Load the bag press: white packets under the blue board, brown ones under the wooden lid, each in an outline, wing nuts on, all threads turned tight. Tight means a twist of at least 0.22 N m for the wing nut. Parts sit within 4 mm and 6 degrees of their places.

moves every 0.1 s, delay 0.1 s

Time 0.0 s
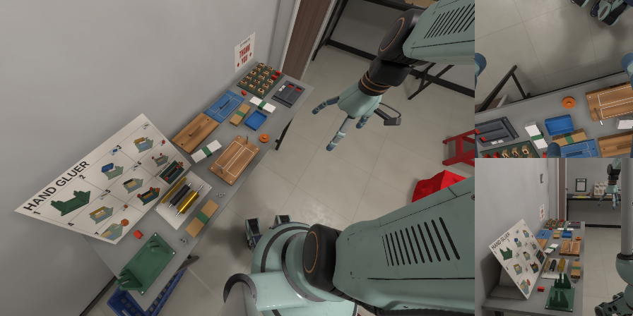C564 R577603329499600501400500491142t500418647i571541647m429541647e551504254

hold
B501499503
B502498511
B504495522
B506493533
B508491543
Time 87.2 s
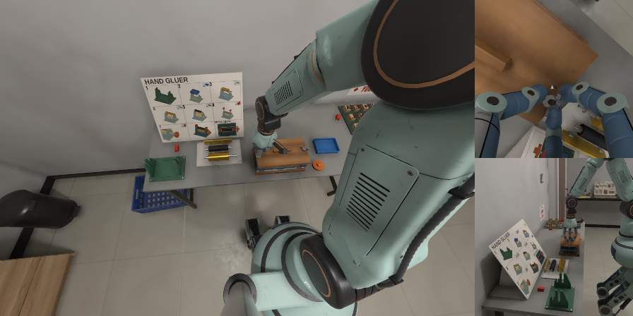C564 R523647331500600500402500480014t500484646i513506646m487508645e541515283

R500503500
R500505500
R500504500
hold
R500500500
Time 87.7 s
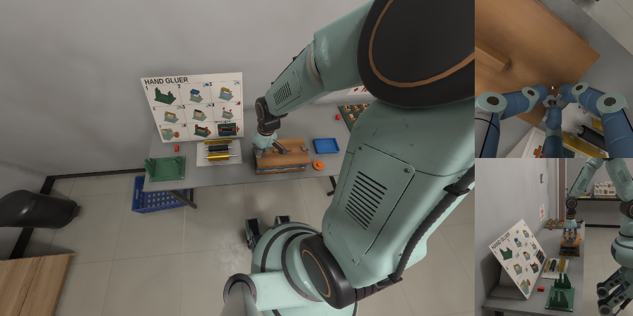C564 R523649331500600500402500480014t500484646i512506646m486508645e540515284

hold
hold
R500503500
R500506500500501500500
R500505500500503500500
R500502500500508500500
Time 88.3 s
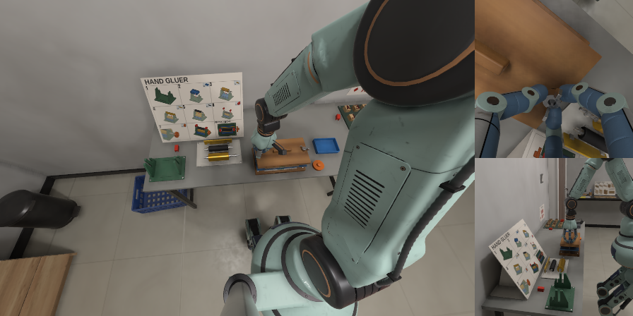C564 R523650332500600500402500481014t500484646i512506646m487508645e540516285

R500501500500525500500
R500501500500542500500
R500501500500551500500
R500501500500549500500
R501501500500530500500
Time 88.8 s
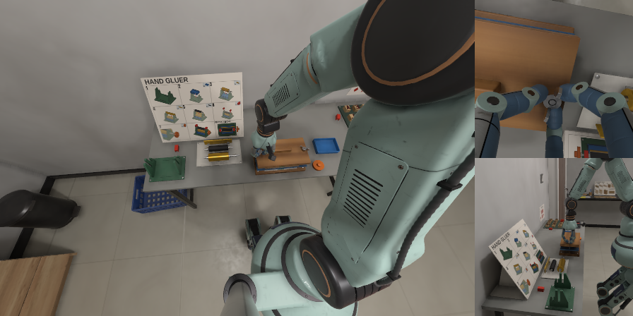C564 R523650332500600500407500536014t500484646i513506646m487508645e540516285

R501501499500511500500
hold
hold
R500500500t500508496i497497498m504494497
R499499500t500503499i499499499m501497499
R498498500t500499500i501501500m499501500
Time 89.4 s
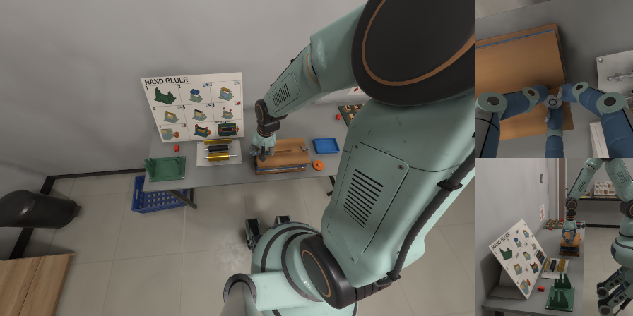C564 R523650332500600500420500560014t500485646i513506646m487509645e540516285

R497497500t500497500i503502500m497502500
R494497499t500495499i505503500m496502500
R492497498t500488499i511507500m489506500
R488498498t500487500m491504501
R484499499t500491500i508505501
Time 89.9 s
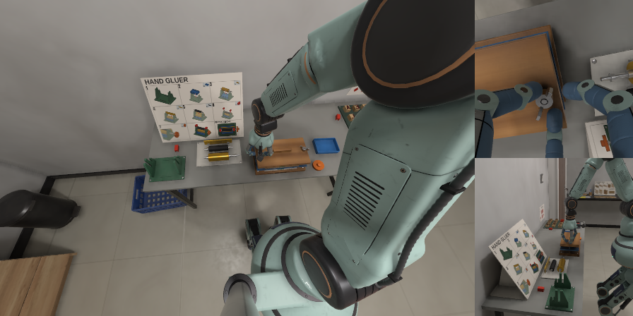C564 R520649331500600500420500560031t500475646i519510646m480512645e539516284

R481499505500498500500t500498501m497501501
R482500512500495500500
R490500518500494500500t500504500
R499500521500494500500t500506499i500501500
R510500518500494500500t500506499
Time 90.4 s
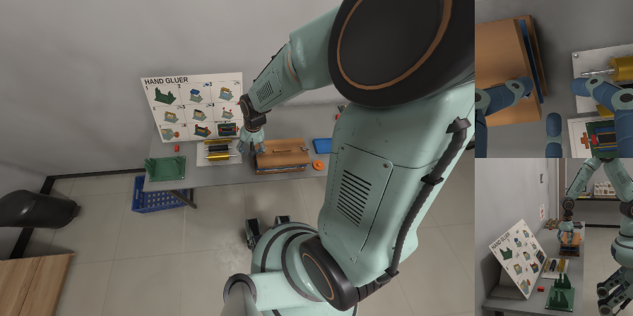C564 R512649336500600500416500554043t500469647i525514647m476514646e536518287

R520501510500494501500
R522501498500494501500
R519501487500494500500t500497501
R510501479500494500500t500495501
R500500476500494500500t500494501
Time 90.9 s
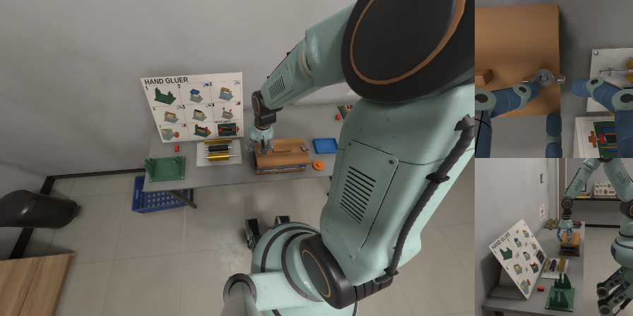C564 R521649337500600500411500545038t500475646i525515647m476514646e539518287

R488500480500494500500t500495501
R480500487500495499500t500496501
R478501499500495499500t500499500
R480501510500494500500
R489500517500494501500t500503499
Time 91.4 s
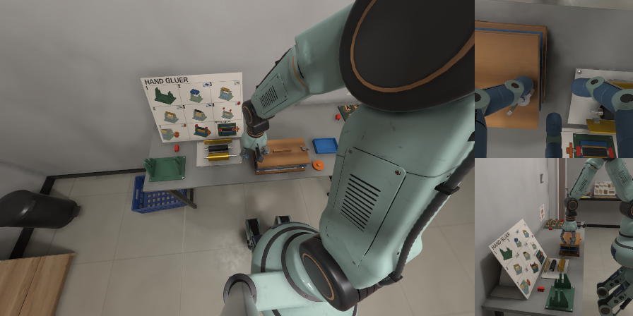C564 R513649331501600500406501534045t500466648i525515647m476514646e537516284

R499500520500495501500t500505499
R510500520501494501500t500505499
R519501512500494500500
R522501500500494500500
R519501488500494500500
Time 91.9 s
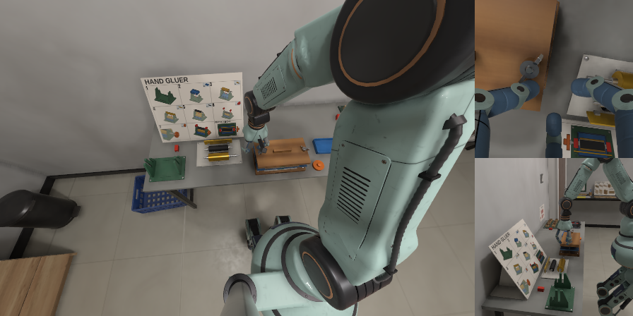C564 R517649338500600500403500525039t500475645i525515647m476514646e537518288

R511500479500494500500t500496501
R501500476500494500500t500495502
R490501478500494500500t500495502
R481500486500494500500
R479500498499495500500
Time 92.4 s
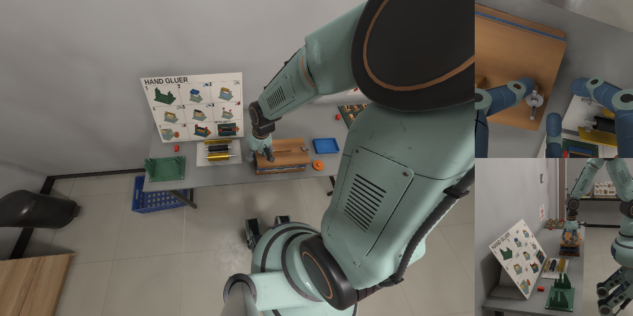C564 R517649328500600501401500513043t500468648i525515647m476514646e538515283

R481501509499495500500t500502499
R488501517500494500500t500504499
R498500521501494500500t500505498
R510500520501494501500t500503499
R519500512500494501500
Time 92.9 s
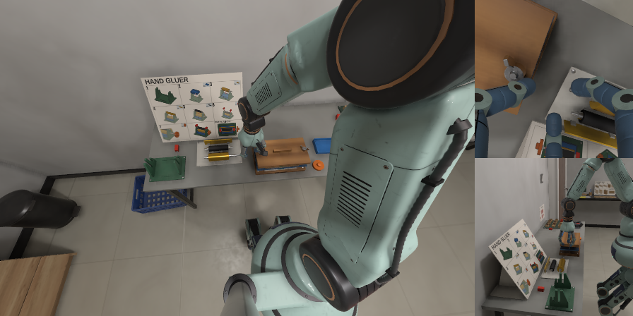C564 R512649335500600500400500502041t500472646i525515647m476514646e535518286

R522500500500494500500
R520501489500494500500t500497501
R512501480500494500500t500496501
R502500476500494500500t500496501
R491500479500494500500t500496501
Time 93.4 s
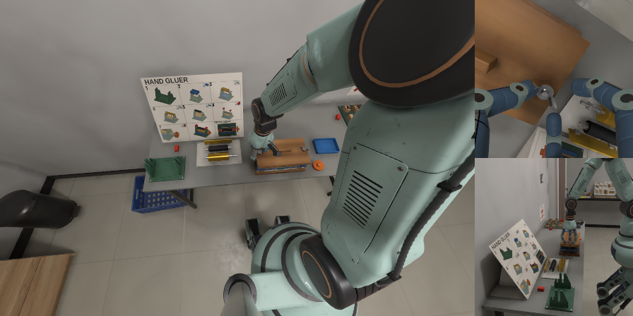C564 R520650330500600500400500491041t500472646i525515647m476514646e539516284

R482500485500495499500
R479500497500495500500t500501500
R481500508500494500500t500503500
R488501517500494500500t500505499
R497500522500494501500t500505499
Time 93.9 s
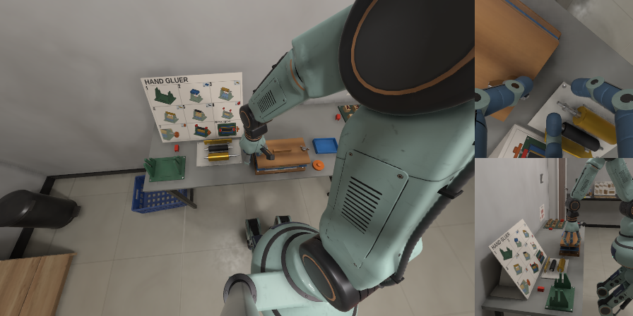C564 R512650328501600500402501480043t500468647i525515647m476514646e536516283

R509500520500494501500
R519501512500494500500
R522501501500494500500
R520501490500494500500t500496501
R513500481500495500500t500495501
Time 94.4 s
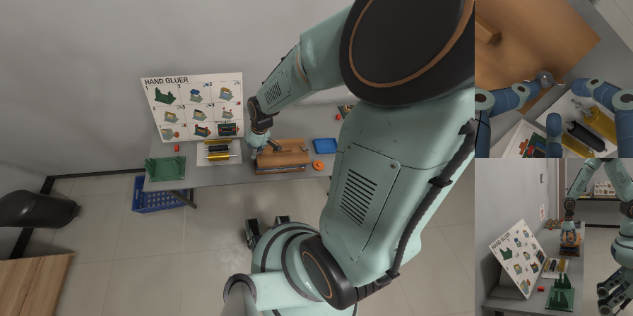C564 R519650333500600500405500469039t500475646i525515647m475514646e538517286

R504500476500495500500t500495501
R492500478500494500500t500497501
R482500485500494500500
R479500496499495500500t500502500
R481501506499495500500t500504499
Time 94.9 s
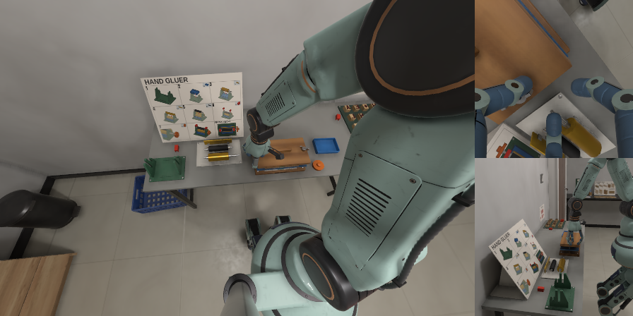C564 R516650324500600500409500459045t500466648i525515647m475514646e538514281

R488501507500497500500t500505499
R495500504t500504499
Rt500503499
Rt500503499
Rt500506500i495497500m504498500
R500495500t500505500
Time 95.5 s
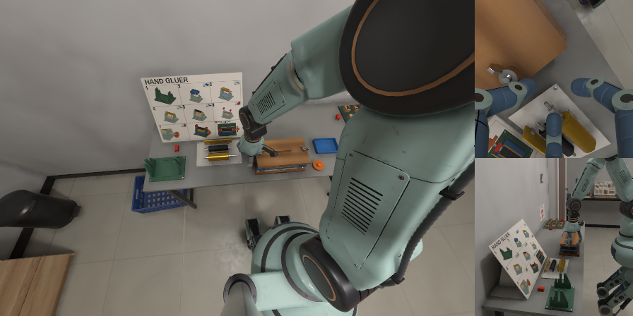C564 R512650326500600500410500456041t500471646i525515647m475514646e536515282

R500490500t500504500m504498500
R501486501t500505500i495497500m504497500
R503483503500501500500m504497500
R510484507500502500500t500503499i495497498m504497498
R515489512500502500500t500513494i483490491m516491491
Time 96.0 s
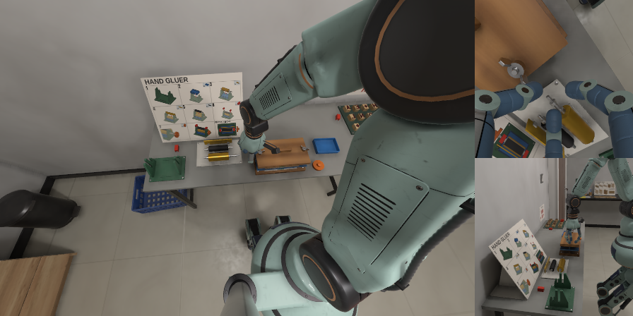C564 R512644326500600500410500457027t500479647i518511647m481511647e538513278

R517495514500503500500t500505498i493496497m506497497
R517502513500503500500t500510496i488493494m512493494
R512508510500502500500t500493504i509505505m493504505
R506511506
R502507502500501499500
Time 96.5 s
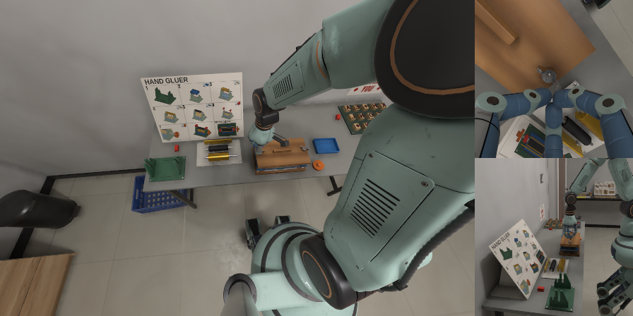C564 R520642333499600500408499461003t500488643i507504642m492504641e541513280

Rt500497501
hold
hold
R501508500
R501516500500505500500
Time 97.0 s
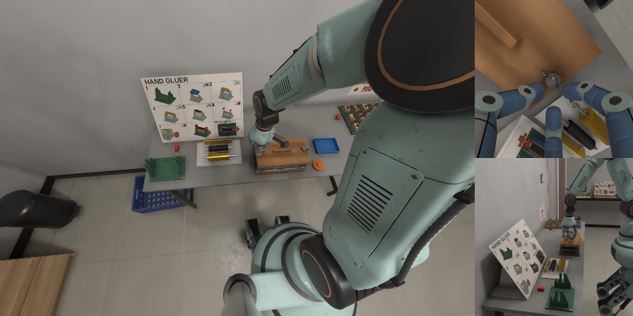C564 R521644333500600500408500462022t500481647i517510647m484509646e540514281

R501513502500524500500
R502507504501543500500
R503503503501552500500
R504501502500554500500
R505501500500553500500
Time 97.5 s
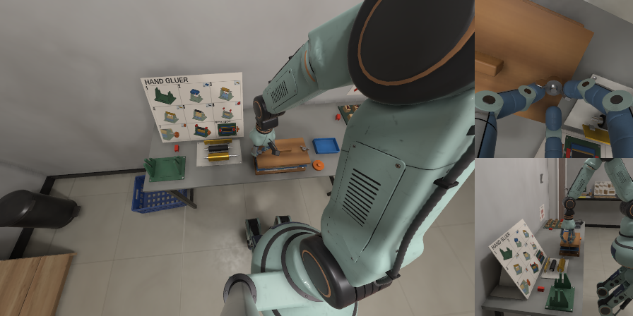C564 R522649334500600500401500516023t500481646i519509647m484509646e539517285

R505501499500554500500i497501499
R505501497500554500500i495501498
R504501496500555500500i493502498
R503500496500556500500i493501498
R503500496501551500500i493501499
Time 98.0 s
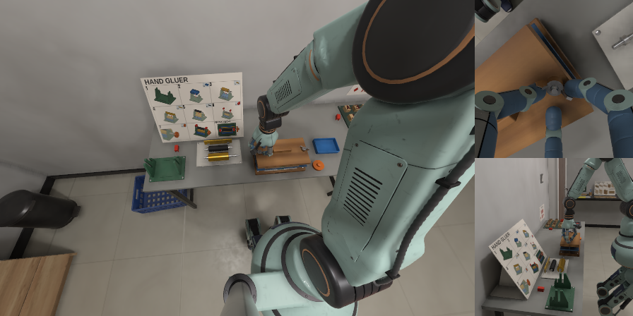C564 R525650334500600500462500593023t500482646i520510647m484509646e540516285

R501500497501532500500t500498501i492501498
R498500498500512500500t500497501i488501497
Ri487501497
Rt500495502i486501497
R498500500500503500500i485501496
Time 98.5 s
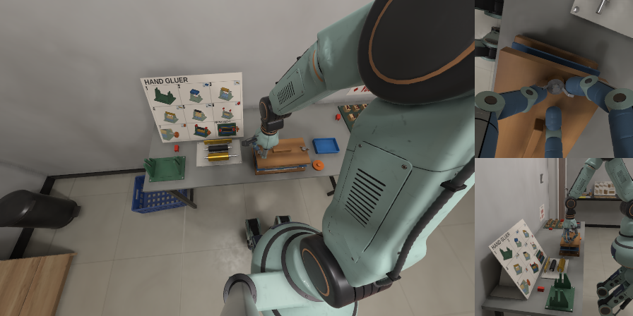C564 R526650333500600500509500600024t500483646i523509648m484509646e541516284

R498500499500516500500t500494502i483501496
R499501497500530500500i482501495
R498501496500536500500t500494502i481501495
R499501496500534500500t500494502i481502494
R500500498500522500500t500494502i483501494
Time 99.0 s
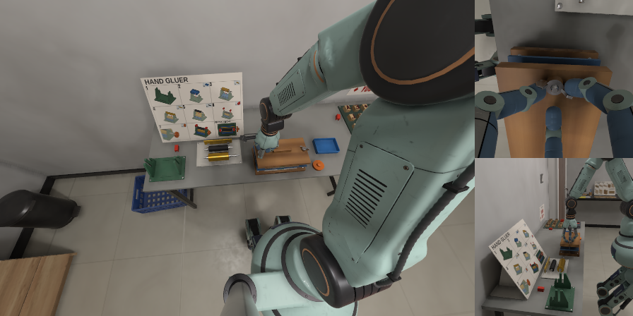C564 R526650332500600500544500590023t500482646i520510648m484509646e541515284

hold
Ri481501493
Ri480501492
R499501500500504499500i479501492
R499501498500517499500
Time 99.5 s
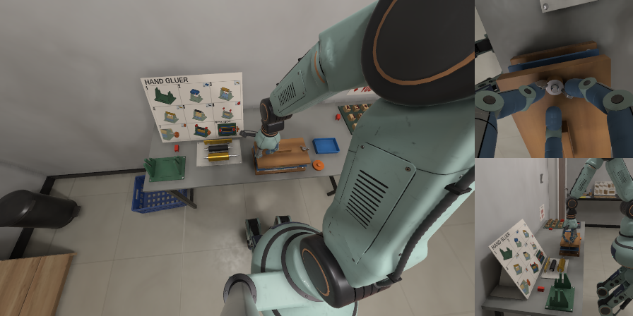C564 R526649331499600500559500581024t500481647i521510648m484509646e541515284

R499500497500530500500t500494501i478501491
R498501497500536500500i477501491
R497501498500535500500i474501491
R497500500500523500500i472501490
R499500501500510500500t500493502i471501489
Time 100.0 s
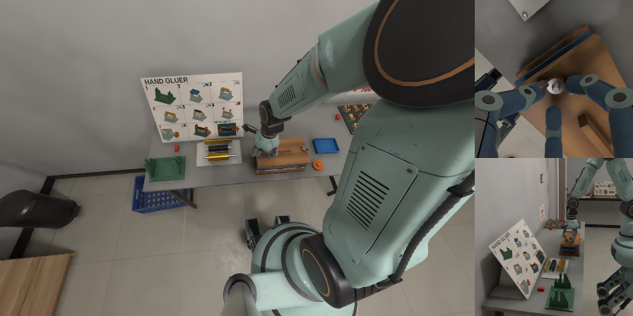C564 R525650330500600500589500545026t500481646i524509648m484509646e541515283

Rt500493503i470501489
Ri469501488
R499500502499499500500t500494502i471500489m501500500
R499500503499485500500t500496501i479502493m501500500
R499500505500469500500t500497501i488501497m499501500
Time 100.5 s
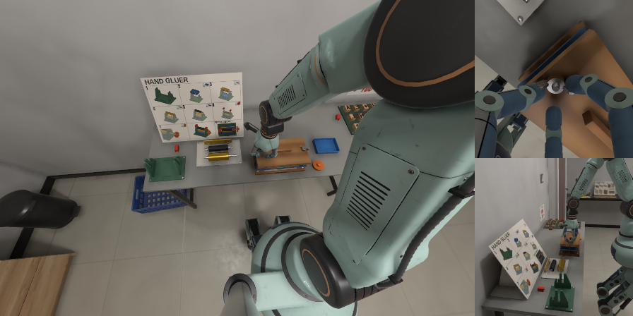C564 R525650330500600500591500541026t500481646i524509648m484509646e541515283

R499499505500461500500t500498500i495501499m498501500
R500496504500460499500i499500499
R500490502500467499500t500499500i502500500
R501484502500474500500
R507482503500478500500
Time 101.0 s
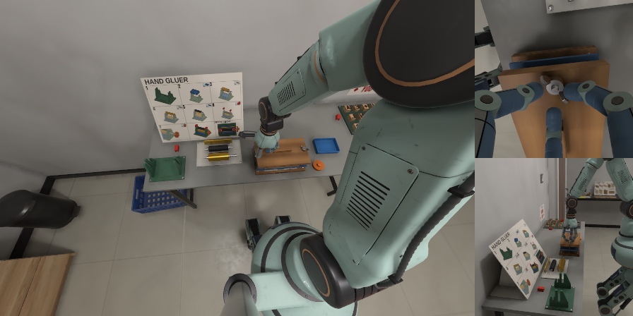C564 R525647331500600500547500588025t500479646i517511646m483510646e541514282

R516483503499478500500
R529489504499469500500
R540496506500459500500
R544500506500454500500
R544501506500451500500
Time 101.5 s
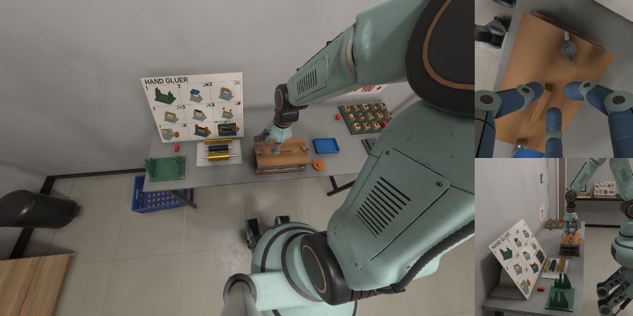C564 R537640334499600500493500600026t500479647i518511646m482510646e546512278

R543500506500449499500
R543500506500449499500
R543501506500452499500
R542502507500456499500
R531508505500467499500
